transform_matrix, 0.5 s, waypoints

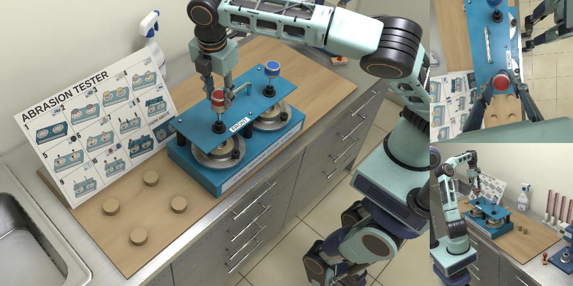R 434 349 296, 2 -16 -99, -99 -17 1, 43. Base. Camera -91 887 1002, 46 -46 -76, -70 -72 1
matrix: 0.167 -0.986 0.016 0.434 -0.973 -0.167 -0.159 0.349 0.159 0.011 -0.987 0.296; gripper: 0.043
base: 0.000 0.000 0.000

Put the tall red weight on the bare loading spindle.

matrix: 0.166 -0.986 0.021 0.434 -0.972 -0.168 -0.164 0.348 0.165 0.007 -0.986 0.293; gripper: 0.033
